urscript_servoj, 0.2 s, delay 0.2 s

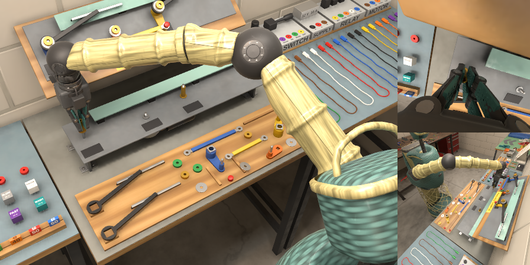R joints 120 0 50 63 -44 -75 49, 884 116 151, 1 -1 -100, -8 -100 0, 8. Torso joints 540. Camera -17 416 1120, 51 -42 -75, -61 -79 3
servoj([2.1023, 0.0030, 0.8714, 1.0934, -0.7621, -1.3078, 0.8633])
rq_move(236)
set_torso([0.540])

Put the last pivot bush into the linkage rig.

servoj([2.0693, 0.0077, 0.8701, 1.1135, -0.7916, -1.2729, 0.8807])
rq_move(255)
